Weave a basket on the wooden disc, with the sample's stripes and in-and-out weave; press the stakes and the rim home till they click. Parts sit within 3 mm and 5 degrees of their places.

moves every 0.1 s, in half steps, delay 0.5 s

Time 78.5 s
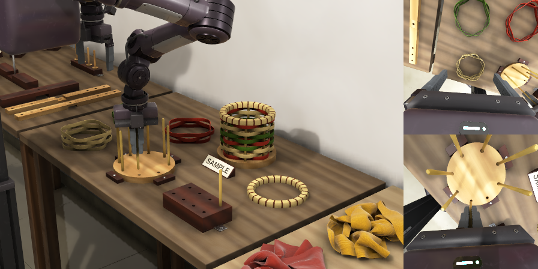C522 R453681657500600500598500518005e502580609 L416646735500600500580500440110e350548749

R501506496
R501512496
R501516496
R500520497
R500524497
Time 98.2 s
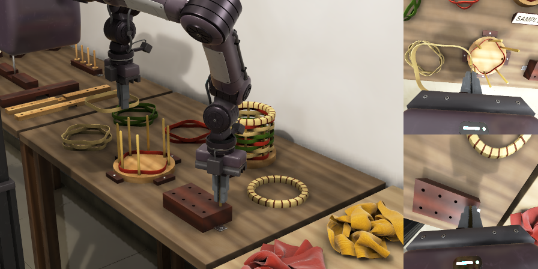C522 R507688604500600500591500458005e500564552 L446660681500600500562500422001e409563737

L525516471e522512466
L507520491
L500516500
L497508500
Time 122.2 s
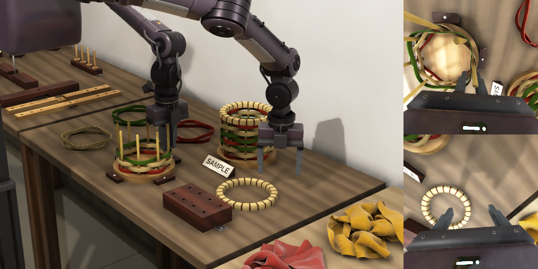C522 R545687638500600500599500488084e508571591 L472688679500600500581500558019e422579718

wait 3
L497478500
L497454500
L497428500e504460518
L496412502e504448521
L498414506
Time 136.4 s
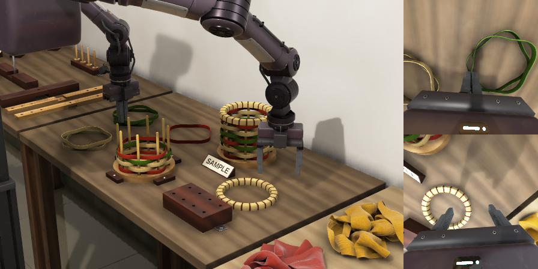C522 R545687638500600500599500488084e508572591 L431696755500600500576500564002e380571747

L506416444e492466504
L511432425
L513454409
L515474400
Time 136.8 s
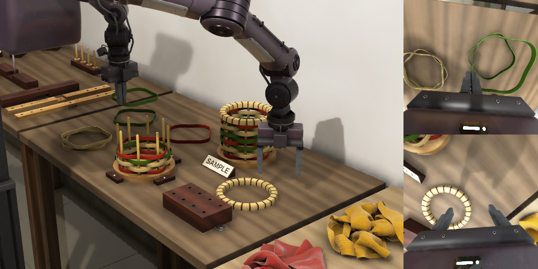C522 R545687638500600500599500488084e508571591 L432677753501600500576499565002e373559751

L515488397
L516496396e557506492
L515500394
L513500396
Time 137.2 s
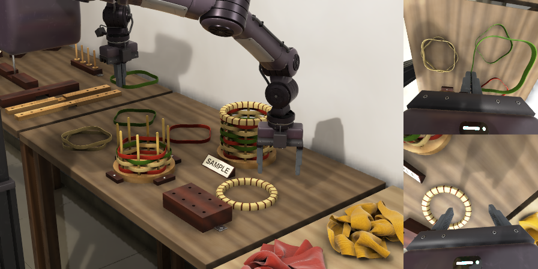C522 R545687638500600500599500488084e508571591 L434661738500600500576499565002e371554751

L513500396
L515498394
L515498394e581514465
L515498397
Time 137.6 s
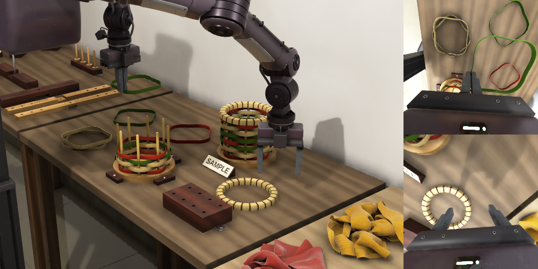C522 R545687638500600500599500488084e508571592 L438660715500600500576500565002e383555749

L515500397
L515500397
L514498399e578508434
L512500407e573490433
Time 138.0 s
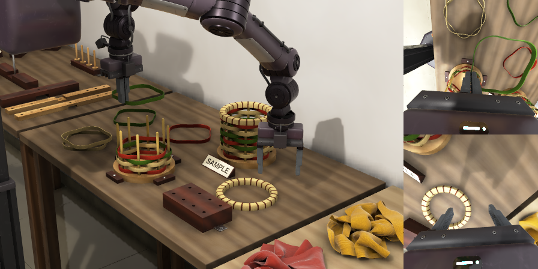C522 R545687638500600500599500488084e508571591 L441660691500600500576500565002e399559743

L508508432e549500447
L503518461e524512470
L498520483
L497516498
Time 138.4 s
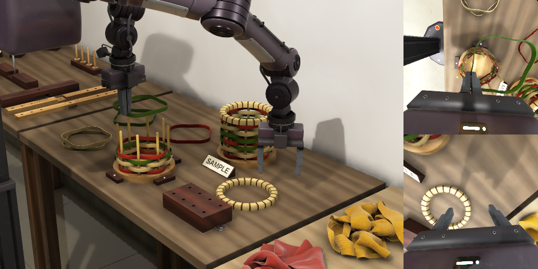C522 R545687638500600500599500488084e508571591 L445660668500600500576500565002e417563730

L496508502
hold
hold
L500508500500496500500
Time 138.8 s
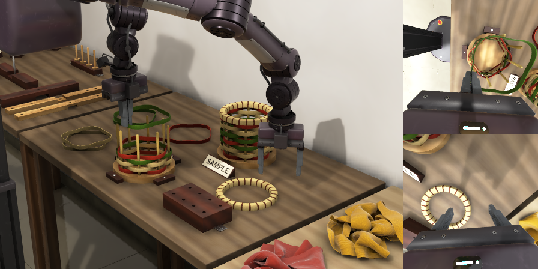C522 R545687638500600500599500488084e508571591 L447663658500600500576500565002e425565721

L502516504500492500500
L500524503
L499532502
L497550500
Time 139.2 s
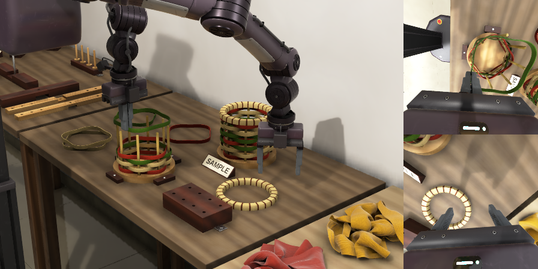C522 R545687638500600500599500488084e508571591 L447665658500600500576500565002e425565721

L497562500
L497554500
L497534500500500500516
L497516500
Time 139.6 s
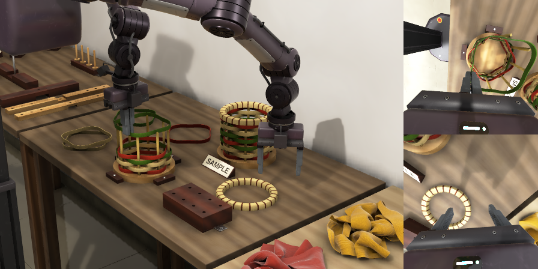C522 R545687638500600500599500488084e508571591 L448670658500600500574500568002e424569720

hold
hold
L497498500
hold
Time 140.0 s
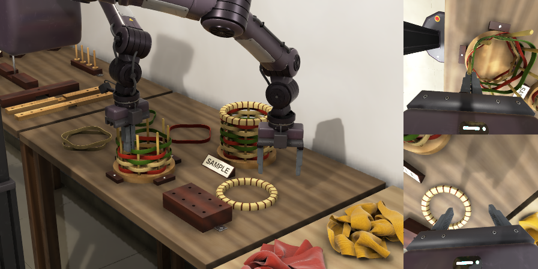C522 R545687638500600500599500488084e508571591 L448682659499600500574500568002e424575718

hold
hold
hold
hold
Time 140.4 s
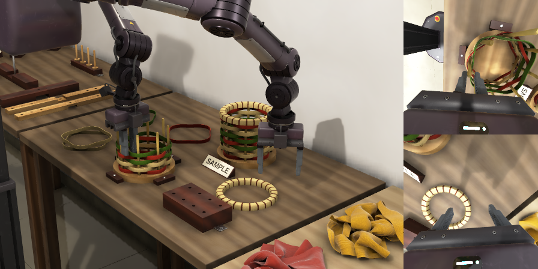C522 R545687638500600500599500488084e508571591 L448682658500600500574500568018e424576718

L496500502
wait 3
L497476500e503482505
L497450500e504468511
L497426500e502458517
L493414505e498452522
L491430524500504500500
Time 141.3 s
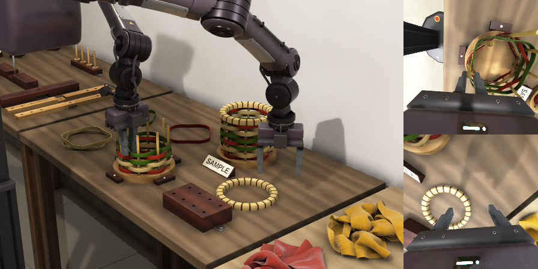C522 R545687638500600500599500488084e508571591 L447682659500600500574500568018e424576718

L486458547500508500500
L480486574500516500500
L477504594500522500500
L475512600500522500500
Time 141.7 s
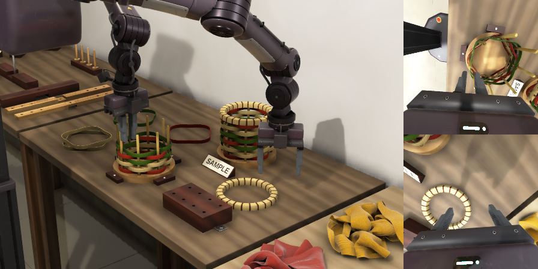C522 R545687638500600500599500488084e508571592 L447667659500600500574500568018e424567721

L475512600500522500500e433476552
L475512600500522500500e433472546
L476510598501524498500
L474512597501524498500
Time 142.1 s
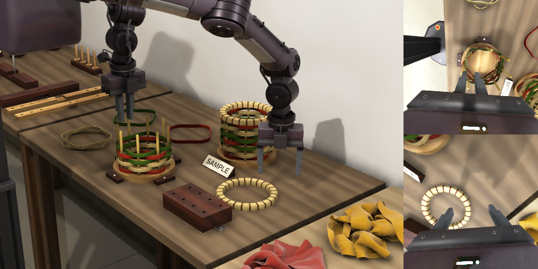C522 R545687638500600500599500488084e508571592 L444663674500600500581500559018e414561733

L473512599500522500500
L475512603500522500500e426498526
L476512601500524500500e425512520
L473512599500524500500e433514514
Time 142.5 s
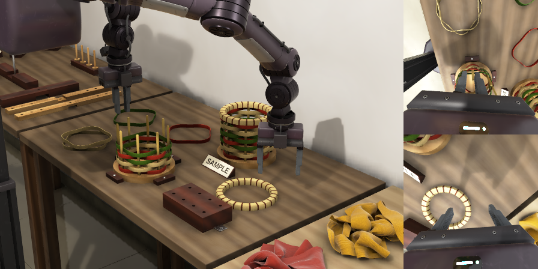C522 R545687638500600500599500488084e508571591 L439666697500600500590500544018e399555744

L475512600500524500500e443514508
L476512598500524500500e449510506
L476510598503524500500e465504503
L476510598503522500500
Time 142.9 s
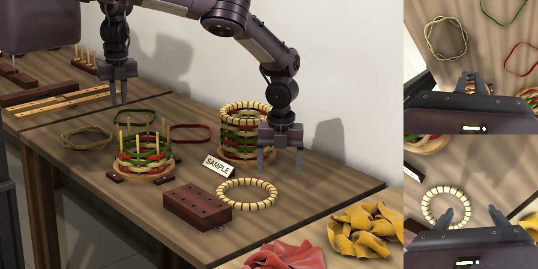C522 R545687638500600500599500488084e508571591 L434669719500600500596500527018e382555750

L477514597500522500500e480510499
L478528592500522500500
L480544581500520500500
L488562554501512498500
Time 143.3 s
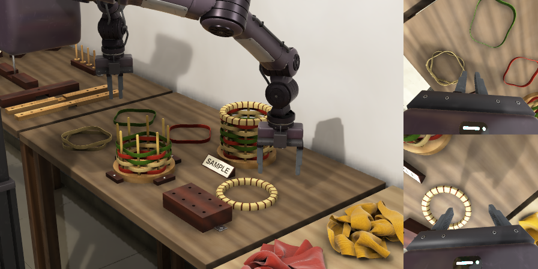C522 R545687638500600500599500488084e508572591 L428672741500600500600500510018e370557751

L490574528
L497560508
L500538500
L500518497
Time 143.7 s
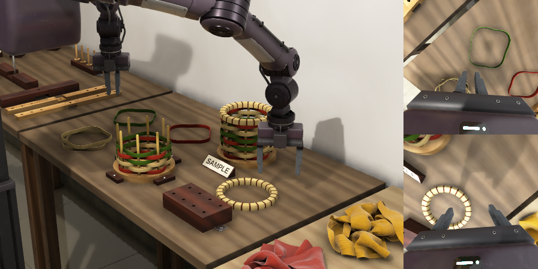C522 R545687638500600500599500488084e508572591 L424678762500600499600500494018e368560751

hold
hold
hold
hold
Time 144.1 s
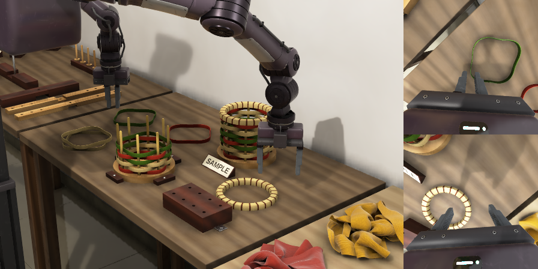C522 R545687638500600500599500488084e508572591 L423691766500600500600500492018e373567749

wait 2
L500498497
hold
L500498497
hold
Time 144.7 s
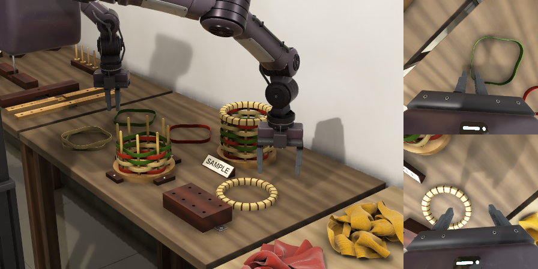C522 R545687638500600500599500488084e508572591 L423692766500600500600500492018e373568749

hold
L497512498
L497524498
L497526498
L498524496
L498522499
L497518498
L498508499
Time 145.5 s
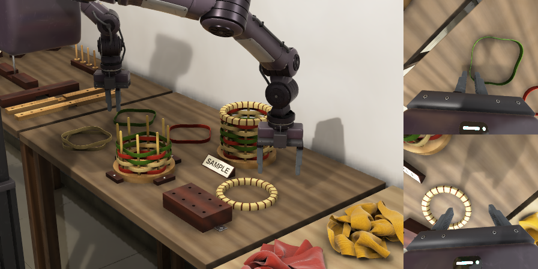C522 R545687638500600500599500488084e508572591 L423694766500600500600500492018e374570749

hold
hold
L498498496500500500482
hold
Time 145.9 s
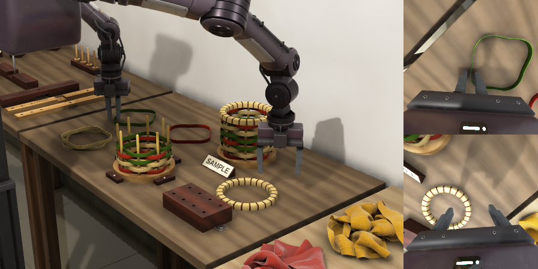C522 R545687638500600500599500488084e508572591 L423700766500600500600500492018e377573747

L498500499
hold
L498498499
hold
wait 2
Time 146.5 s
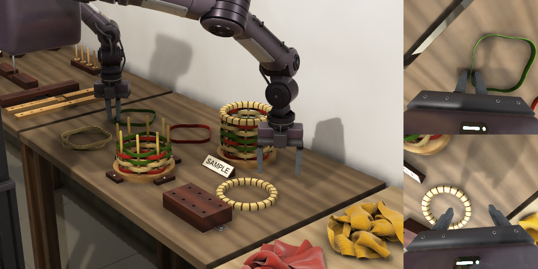C522 R545687638500600500599500488084e508572591 L423701765500600500600500492010e377573747

L498474499
L498446499
L497420498e480452515
L498404493
L500396484
L502398471
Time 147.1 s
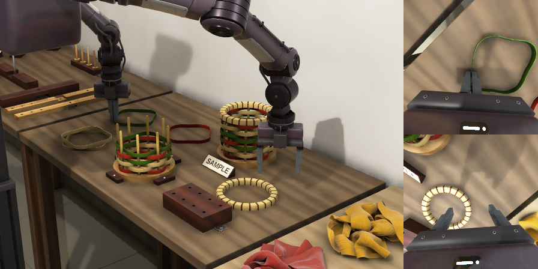C522 R545687638500600500599500488084e508572591 L423700765500600500600500492002e376572748

L507408449
L509424431
L513446413e502480501
L515466400e522486502
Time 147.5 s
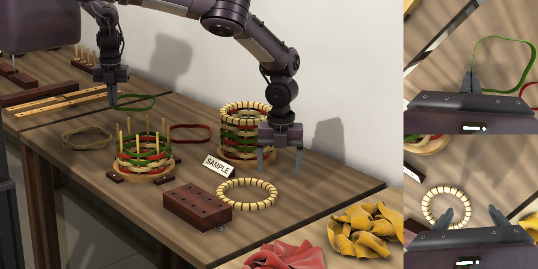C522 R545687638500600500599500488084e508571591 L423682765501600500600499492002e367560751

L516482396
L517494394
L516500393
L516500393
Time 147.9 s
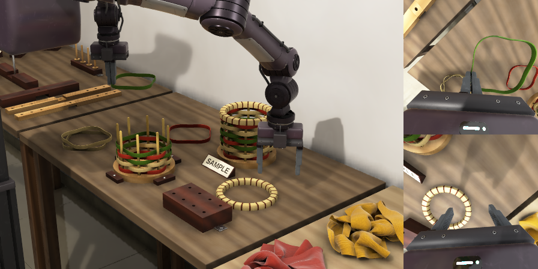C522 R545687638500600500599500488084e508571591 L425663753501600500600499492002e361553751

L513500393
L513498393e576510488
L516498393
L516498396
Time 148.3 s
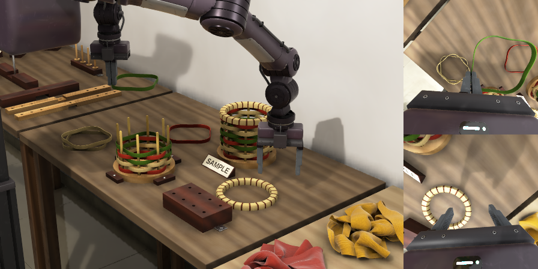C522 R545687638500600500599500488084e508572591 L429660730500600500600500492002e369554751

L515500394
L515500394
L515500397
L512500405
